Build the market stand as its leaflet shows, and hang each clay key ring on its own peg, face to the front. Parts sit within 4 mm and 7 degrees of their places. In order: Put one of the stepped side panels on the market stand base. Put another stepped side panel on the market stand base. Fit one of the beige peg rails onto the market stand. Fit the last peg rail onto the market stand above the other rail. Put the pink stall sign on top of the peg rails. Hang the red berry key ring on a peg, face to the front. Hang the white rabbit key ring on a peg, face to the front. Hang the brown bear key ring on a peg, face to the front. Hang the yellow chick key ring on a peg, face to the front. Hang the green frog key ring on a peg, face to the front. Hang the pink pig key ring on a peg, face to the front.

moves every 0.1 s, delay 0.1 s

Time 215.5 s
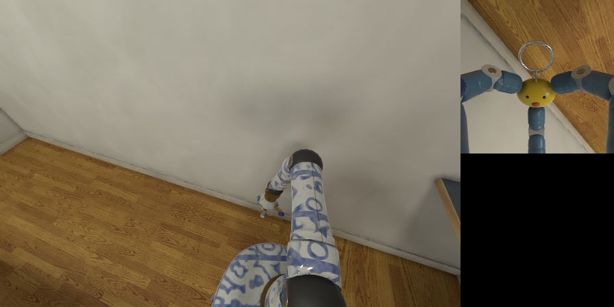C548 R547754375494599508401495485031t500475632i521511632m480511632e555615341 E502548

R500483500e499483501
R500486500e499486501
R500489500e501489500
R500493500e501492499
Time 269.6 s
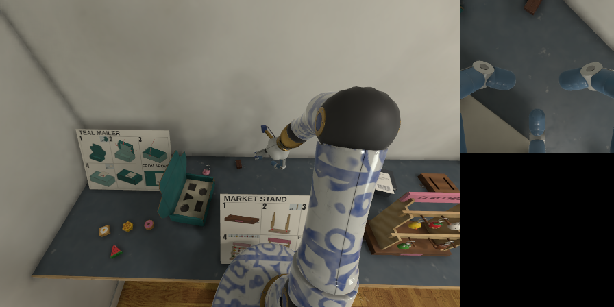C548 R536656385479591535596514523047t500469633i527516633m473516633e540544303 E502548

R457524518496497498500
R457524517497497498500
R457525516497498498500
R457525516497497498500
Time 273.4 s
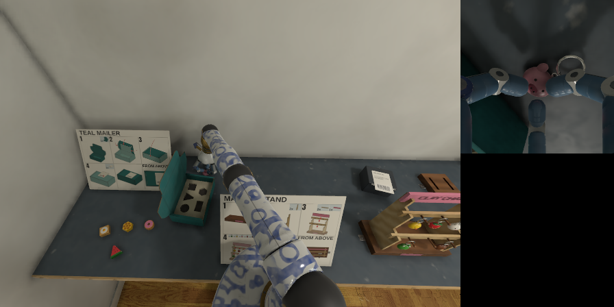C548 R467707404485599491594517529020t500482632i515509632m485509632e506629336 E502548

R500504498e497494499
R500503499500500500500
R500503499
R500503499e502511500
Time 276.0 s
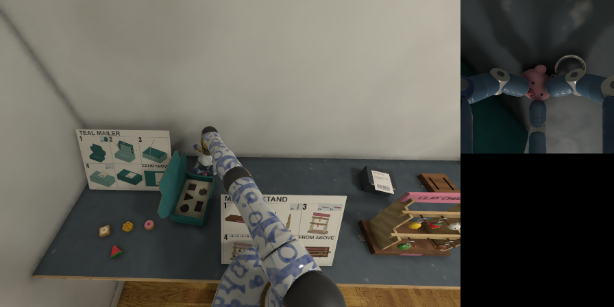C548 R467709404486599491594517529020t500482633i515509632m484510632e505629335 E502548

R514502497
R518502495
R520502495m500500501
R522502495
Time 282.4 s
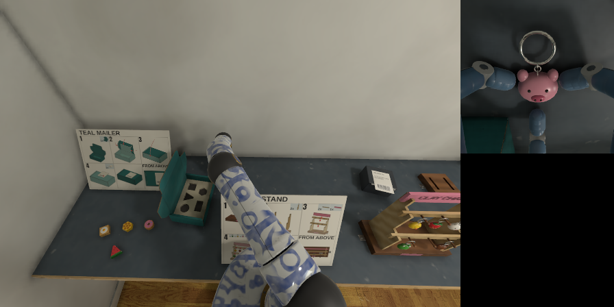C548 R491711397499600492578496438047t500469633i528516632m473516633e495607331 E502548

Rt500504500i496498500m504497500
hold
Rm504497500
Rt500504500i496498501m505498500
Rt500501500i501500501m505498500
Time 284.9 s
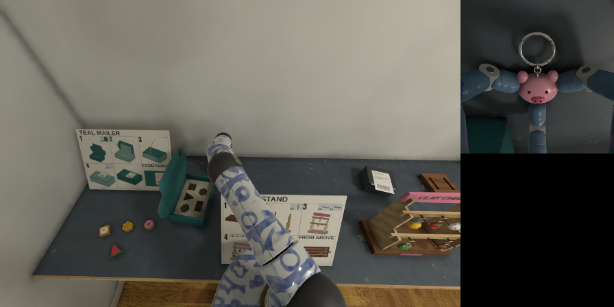C548 R491711397499600492578496438032t500474632i524514632m486509633e495607331 E502548

R510478498
R519469497502500500500e498470493
R528466497503500500500
R534464496504500500500
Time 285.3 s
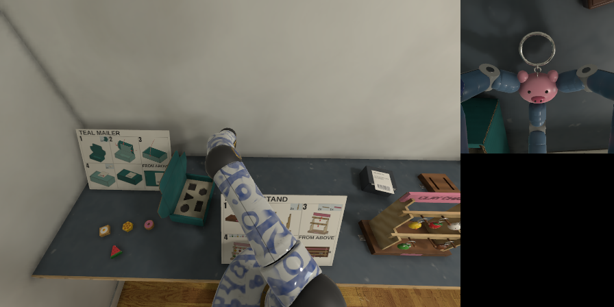C548 R497701396499600495579498439032t500474633i524514632m486509633e495598329 E502548

R537464495504500499500
R538465495504500499500
R538466496504499499500
R539466495504499499500
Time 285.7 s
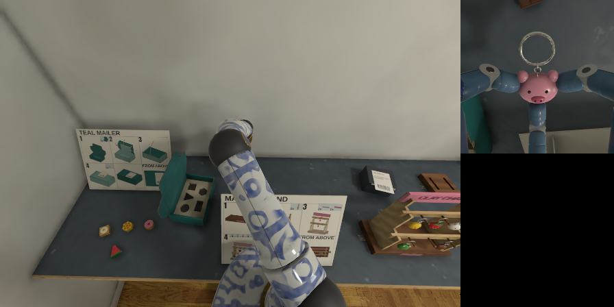C548 R514685394499600503579502439032t500474633i524514632m486509633e499581326 E502548

R539467493504500499500
R540468492505500499500
R540468491505500499500
R539469489505500499500
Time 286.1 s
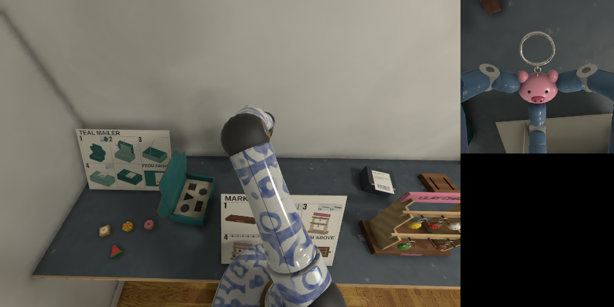C548 R531671391500599511579506440032t500474633i524514632m486509633e506567320 E502548

R539470487505499499500
R540472486505499499500e517476484
R540473485505500499500e518478483
R540474482505500499500e521478480
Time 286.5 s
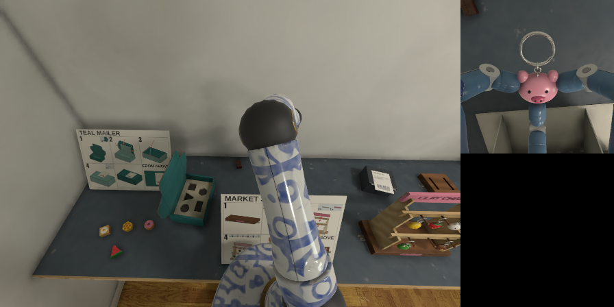C548 R549658386501598519580511441032t500474633i524514632m486509633e515555313 E502548

R540475480506499499500e522478478
R540476479507499499500
R540478478507500499500
R540480475506500500500
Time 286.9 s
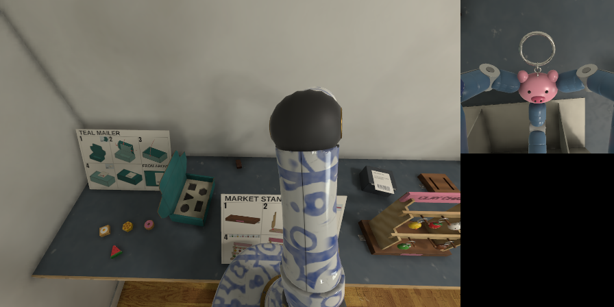C548 R567646377502596530581516443032t500474633i524514632m486509633e525544303 E502548

R539482473507500500500
R539484471507500499500
R539486469507499499500
R538489468508499499500
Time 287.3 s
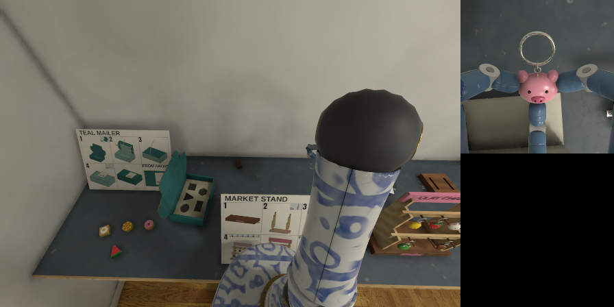C548 R585639365502592540581522446032t500474633i524514632m486509633e536537291 E502548

R538492466508500499500
R536494465508500499500
R535497464508499499500
R535500462509499499500
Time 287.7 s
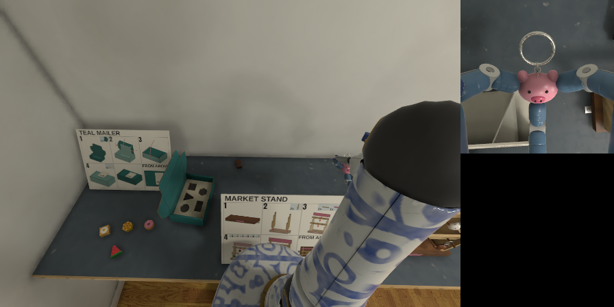C548 R600635351503587550582527449032t500474633i524514632m486509633e544534280 E502548

R534502462509499499500
R533505461508500499500
R532508461509500499500
R531511461510499499500
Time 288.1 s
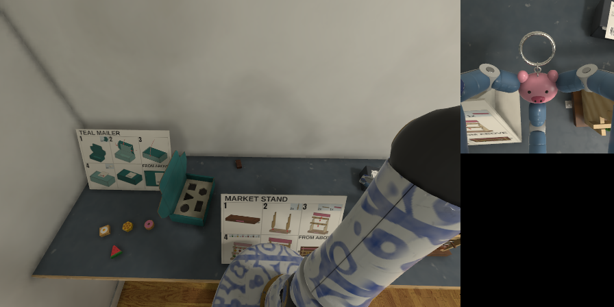C548 R617637332504578563582533454032t500474633i524514632m486509633e552534280 E502548

R530514460510499499500
R529516461510499499500
R529519461510500499500
R529522462510500499500
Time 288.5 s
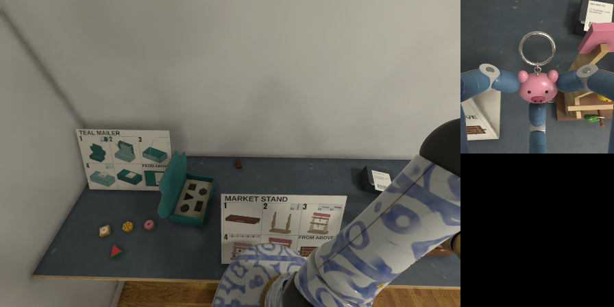C548 R630643314504567574584538461032t500474633i524514632m486509633e570542286 E502548

R528525464511499499500m502498499
R527528465512499499500
R527530467512500499500
R528534472513500499500
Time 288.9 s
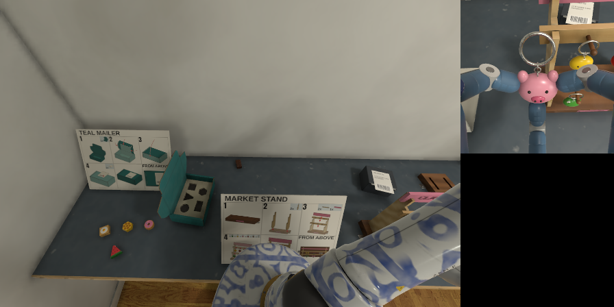C548 R640653300503555583585543469032t500474633i524514632m485508633e595558283 E502548

R528537478513500498500e544557473
R527538484513500498500e536557472
R525537491513500499500e527551464
R522533495512500499500e519546467
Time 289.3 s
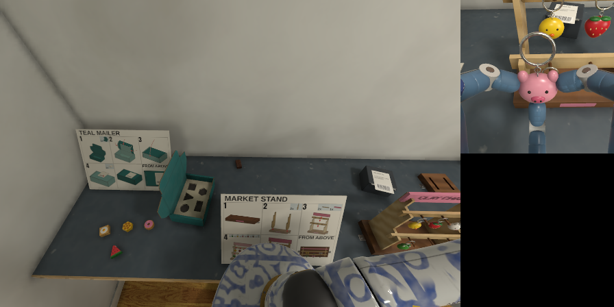C548 R654670290502535594586547481032t500474633i524514632m485508633e615582271 E502548

R518526498509501498500e511535473
R510514501504501499500
hold
R500500501
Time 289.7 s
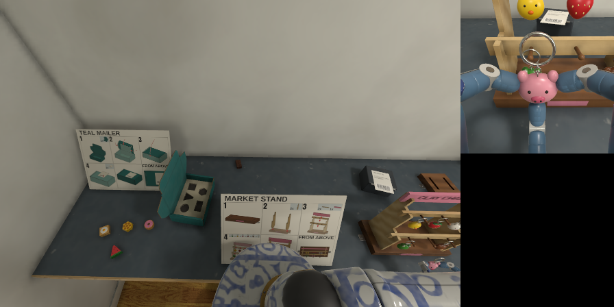C548 R660679289502524597586548487032t500474633i524514632m485508633e621599259 E502548

hold
hold
B497495500
B492487500
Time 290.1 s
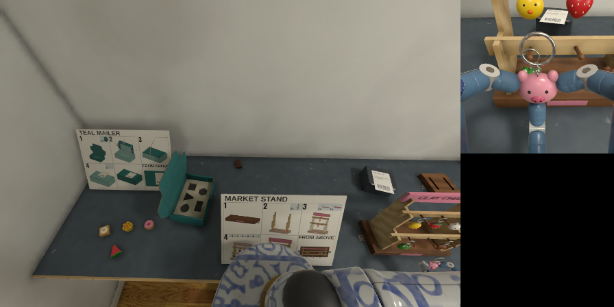C548 R660679289502524597586548486032t500474633i524514632m485508633e621598259 E502548

B488481500
B485476501
B484475501
B485477500
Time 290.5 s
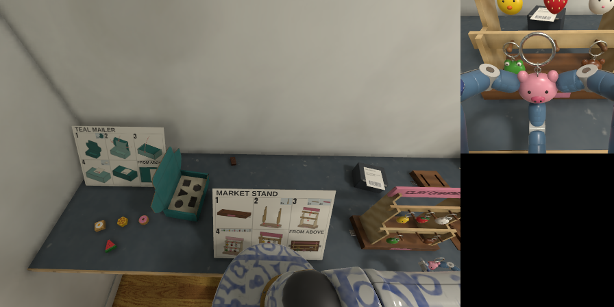C548 R660679289502525597586548486032t500474633i524514632m485508633e619598260 E502548

B489482500
B494490501
hold
hold
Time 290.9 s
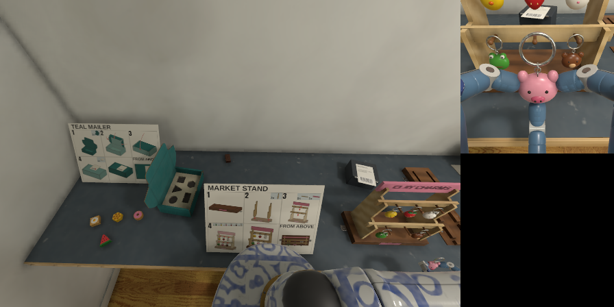C548 R660679289502525597586548486032t500474633i524514632m485508633e620598259 E502548

hold
Ri497497498m502499499
hold
hold
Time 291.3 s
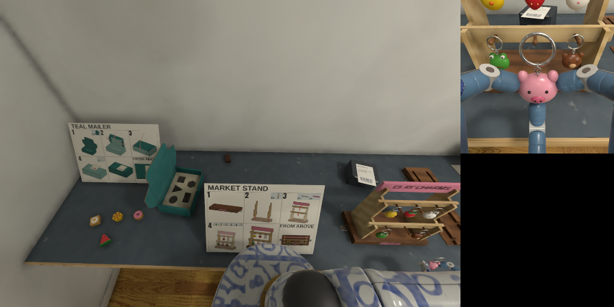C548 R660679289502525597586548486032t500474633i524514632m485509633e621598259 E502548

R500505509
R500511520501500499500
R499515527
R499517529501500499500
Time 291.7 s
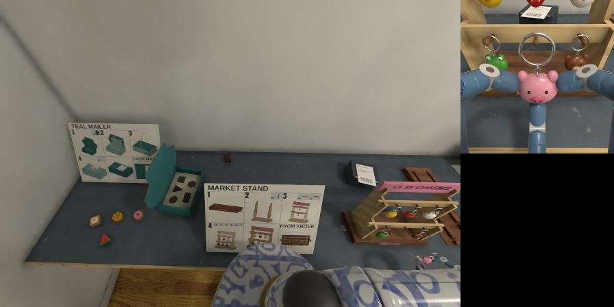C548 R660682295502524597587548486032t500474633i524514632m485509633e621600261 E502548

R499516528501500498500
R500514525
R500510522
R500507519
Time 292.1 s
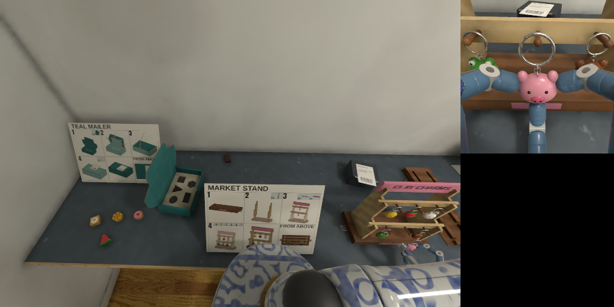C548 R660689307502522597588546487032t500474633i524514632m485509633e621605266 E502548

R500504516
R500502513
R500502511
R500503509
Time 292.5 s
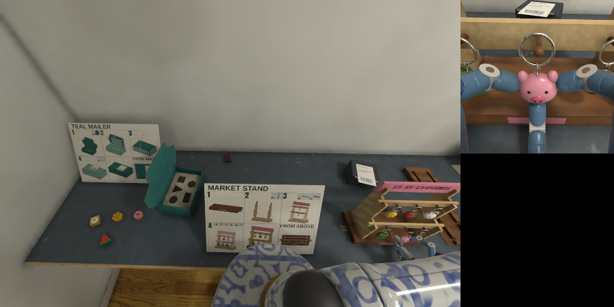C548 R660691314503522597588546487032t500474633i524514632m485509633e621606269 E502548

R500504505
R500504502
hold
R500501500
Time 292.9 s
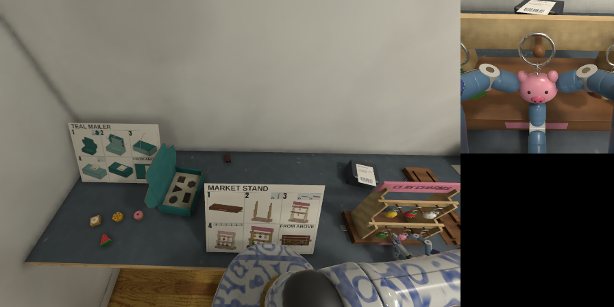C548 R660693316503523597588546487032t500474633i524514632m485509633e621607270 E502548

hold
hold
R500500500i498498499m502499498
R501501500t500502499
Ri499499500m501499499
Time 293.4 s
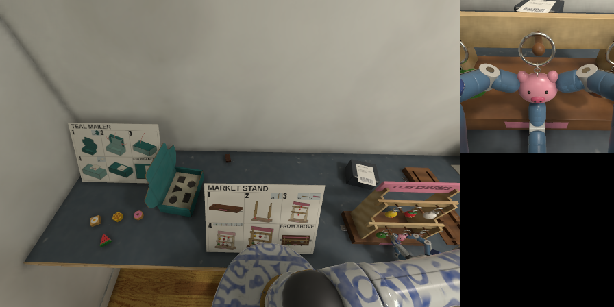C548 R660693316503523597588546487032t500474633i524514632m485509633e621608270 E502548

R500501500m501500500
Rt500501500
Ri499499499
R500500500m500499500
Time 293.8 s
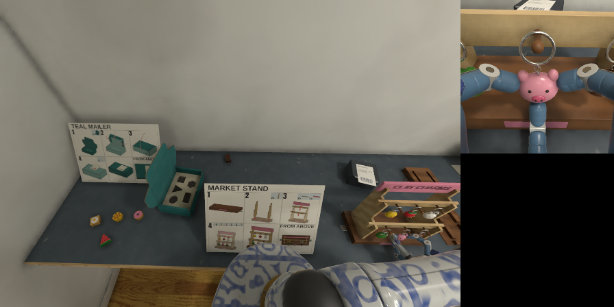C548 R660693316503523597588546487032t500474633i525514633m485509633e621608270 E502548

Rt500501500i499500500m500499500
Rt500500499i500501500m499500500
Rt500499499i501501500m499501499
Rt500498500i502501500m498502500
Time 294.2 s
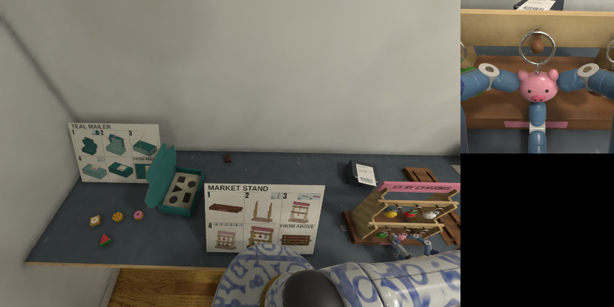C548 R660693316503523597588546487033t500473633i525515633m485509633e621608270 E502548

Rt500497500i502501500m497502500
Rt500495500i504502503m494504500
Rt500498500i502501502m490505500
Ri500500499
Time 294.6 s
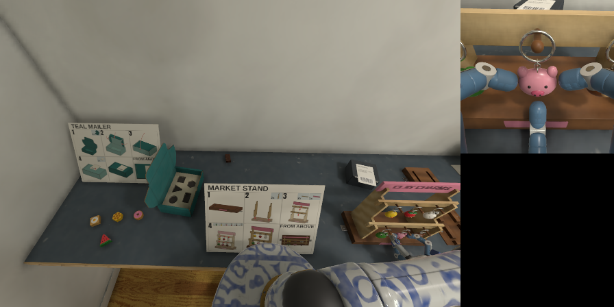C548 R660694316503523597588546487040t500470633i527516633m482511633e621608270 E502548

Ri498499498
hold
hold
hold
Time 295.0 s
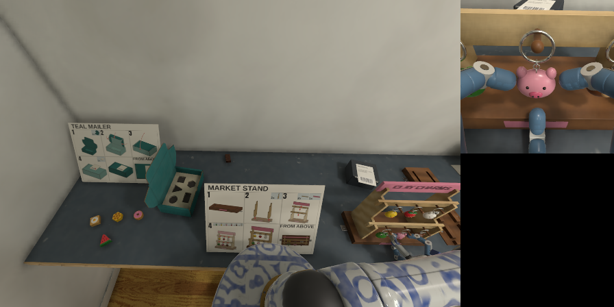C548 R660694316503523597588546487046t500469633i527516633m474515633e621608270 E502548

R500498491501500500500t500499500m499501500e500501499
R499495481
R499489471501500500500
R499481465
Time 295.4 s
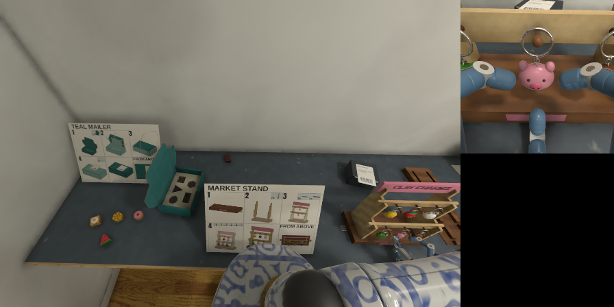C548 R660693312503522598588546487047t500469633i527516633m473516633e621608269 E502548

R499477464502499501500
R499476465503499501500
R499478469503500501500e498487475
R499482475502500501500e498489477
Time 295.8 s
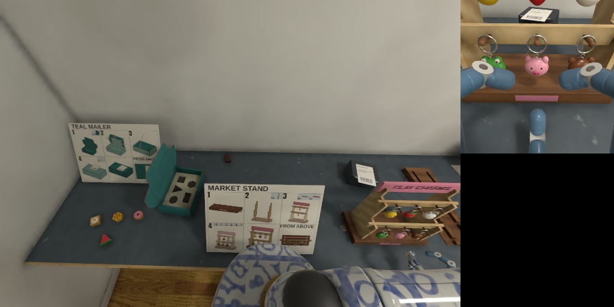C548 R660683296503520598587547488047t500468633i527516633m473516633e621603260 E502548

R499490486e499496488
Re500500496
hold
R500500500
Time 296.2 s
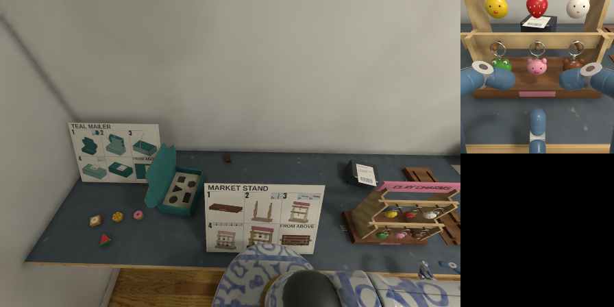C548 R659678289503518598587548489047t500468633i527516633m473516633e621599254 E502548

hold
hold
R500481498501500500500t500497504i505503506m495503506e497486493
R499463495502499500500t500491511i510506513m490505513e492470488
R499457493502499500500t500485513i511506511m489506511
